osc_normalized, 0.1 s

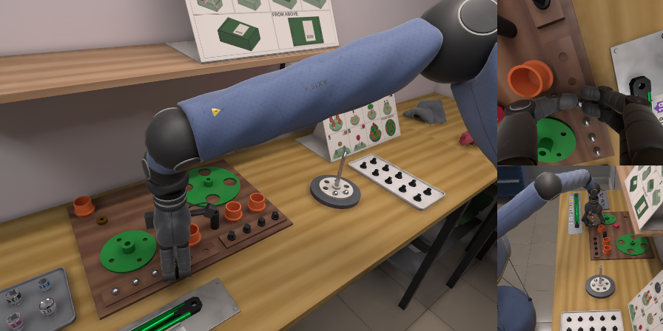R 704 224 15, -1 0 -100, -96 27 1, 5, tips 0 -15 159, 15 9 159, -15 14 160. Base. Camera 262 327 574, 71 -43 -55, -48 -87 6

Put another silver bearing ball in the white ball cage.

[0.000, 0.000, 0.000, 0.000, 0.000, 0.000, 0.99, 0.000, 0.000, 0.000, 0.000, 0.000, 0.000, 0.000, 0.000, 0.000, 0.000, 0.000, 0.000]
